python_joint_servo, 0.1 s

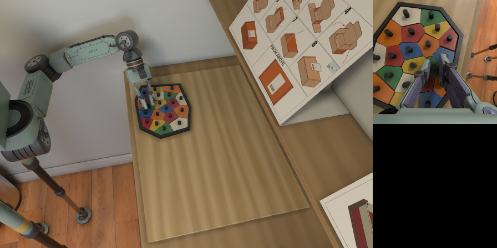R joints -90 82 74 109 -116 -92 -122, 619 160 49, 8 -52 -85, -99 -16 0, 19. Torso joints 589. Base. Camera 542 -578 859, 19 58 -80, 95 -31 0
arm.servo_j([-1.569, 1.438, 1.289, 1.900, -2.027, -1.603, -2.129])
arm.gripper.move(0.019)
torso.move(0.589)
base.move(0.000, 0.000, 0.000)

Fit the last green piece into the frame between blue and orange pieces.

arm.servo_j([-1.570, 1.446, 1.276, 1.890, -2.039, -1.616, -2.125])
arm.gripper.move(0.027)
